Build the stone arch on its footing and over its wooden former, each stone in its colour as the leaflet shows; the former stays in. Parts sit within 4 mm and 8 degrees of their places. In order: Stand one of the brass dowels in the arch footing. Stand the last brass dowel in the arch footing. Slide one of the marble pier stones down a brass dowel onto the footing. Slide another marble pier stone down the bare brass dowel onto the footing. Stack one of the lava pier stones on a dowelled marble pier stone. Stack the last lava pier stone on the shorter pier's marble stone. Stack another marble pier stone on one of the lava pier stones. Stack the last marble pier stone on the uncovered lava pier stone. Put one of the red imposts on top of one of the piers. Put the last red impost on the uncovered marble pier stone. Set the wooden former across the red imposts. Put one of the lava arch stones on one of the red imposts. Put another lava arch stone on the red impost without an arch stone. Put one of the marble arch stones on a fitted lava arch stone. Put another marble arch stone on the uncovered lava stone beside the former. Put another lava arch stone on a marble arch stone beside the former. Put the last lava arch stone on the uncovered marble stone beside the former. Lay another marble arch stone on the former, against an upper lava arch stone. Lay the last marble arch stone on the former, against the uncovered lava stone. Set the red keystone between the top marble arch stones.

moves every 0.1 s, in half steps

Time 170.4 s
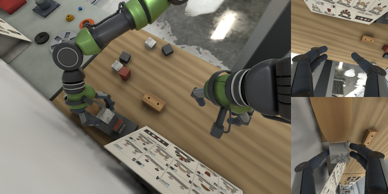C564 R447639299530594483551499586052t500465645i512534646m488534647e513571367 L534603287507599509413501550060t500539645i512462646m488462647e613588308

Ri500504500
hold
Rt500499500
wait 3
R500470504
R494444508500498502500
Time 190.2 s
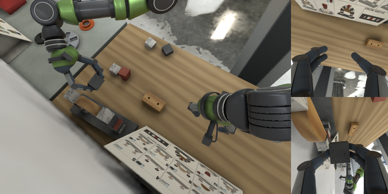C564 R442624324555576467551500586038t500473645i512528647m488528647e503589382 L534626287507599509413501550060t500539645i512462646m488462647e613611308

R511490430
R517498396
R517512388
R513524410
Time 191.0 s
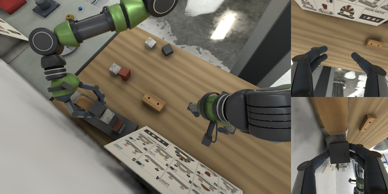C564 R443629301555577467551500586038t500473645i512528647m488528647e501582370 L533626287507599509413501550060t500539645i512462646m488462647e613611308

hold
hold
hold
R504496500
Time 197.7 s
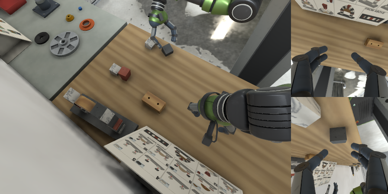C564 R506666398529577443589500546058t500462646i512537647m488537647e582623397 L534626287507599509413501550060t500539645i512462646m488462647e613610308

hold
R502518500
R502538500
R502552500
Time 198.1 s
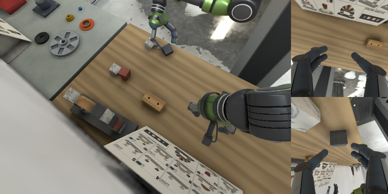C564 R506670398529577443589500546058t500462646i512537647m488537647e582623397 L534626287507599509413501550060t500539645i512462646m488462647e613610308

R502552502500498500500t500504500i500496500m500496500
R502542502t500512500i500488500m500488500
R502530500t500512500i500488500m500488500
R502518500t500504499i500497499m500497499
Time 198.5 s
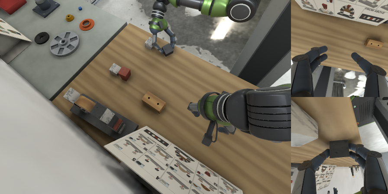C564 R506677398530576443589500547041t500471646i512529647m488529647e581623398 L534626287507599509413501550060t500539645i512462646m488462647e613610308

Rt500510497i500492498m500492498
Rt500518493i500486496m500486496
Rt500522492i500482495m500482495
hold
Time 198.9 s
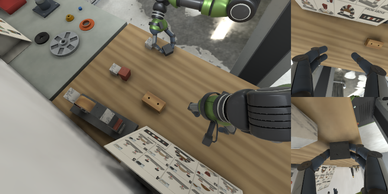C564 R506678398530577443589500546038t500473644i512528646m488528646e581623398 L534626287507599509413501550060t500539645i512462646m488462647e613610308

Ri500481495m500482495
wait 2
R494474498
R484448492500496502500
R456424477502490506500
R425418459504484510500
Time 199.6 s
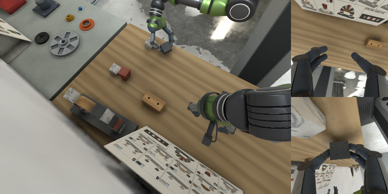C564 R503671397530577444588500548038t500473644i512528646m488528646e580623399 L534626287507599509413501550060t500539645i512462646m488462647e613610308

R403420443506480512500
R391424433508480514500
R387430427508480514500
R387432423510480516500
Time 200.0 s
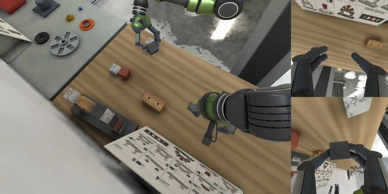C564 R486659387531582452581504558038t500473644i512528646m488528646e566623404 L534626287507599509413501550060t500539645i512462646m488462647e613610308

R389434419510480516500
R391434417510480516500
R395434413512482516500
R395434411512482516500
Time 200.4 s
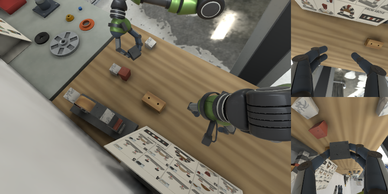C564 R466649373529587461573506568038t500473644i512528646m488528646e548620403 L534626287507599509413501550060t500539645i512462646m488462647e613610308

R397436407514484518500
R399436405514484518500
R403436403514486518500
R405434403516486518500
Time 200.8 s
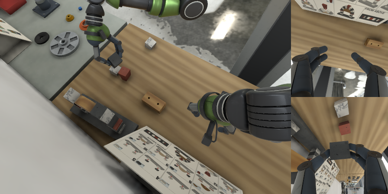C564 R448639357524593472565506576038t500473644i512528646m488528646e529613397 L533626287507599509413501550060t500539645i512462646m488462647e613611308

R409436399518486518500
R411436397518486518500
R413440393520486520500
R415446389520488522500
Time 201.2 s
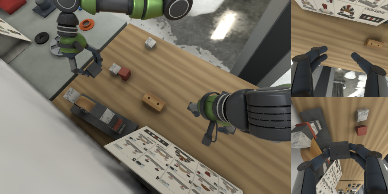C564 R432629340517597484558503581038t500473644i512528646m488528646e513600386 L534626287507599509413501550060t500539645i512462646m488462647e613611308

R419460389522488524500
R427474393520490526500
R445496415516492522500
R467512438510496518500
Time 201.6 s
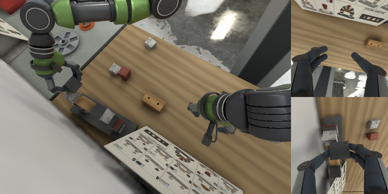C564 R418624322505600497553500585038t500473644i512528646m488528646e503586373 L534626287507599509413501550060t500539645i512462646m488462647e613611308

R486518466506498512500
R496512484
hold
hold
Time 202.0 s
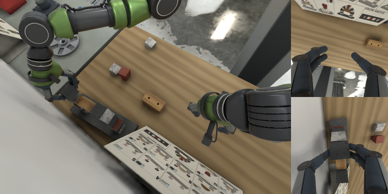C564 R416627318500600500552500586038t500473644i512528646m488528646e503584370 L534626287507599509413501550060t500539645i512462646m488462647e613611308

R504498500
hold
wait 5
R504494502t500519494m500481494
hold
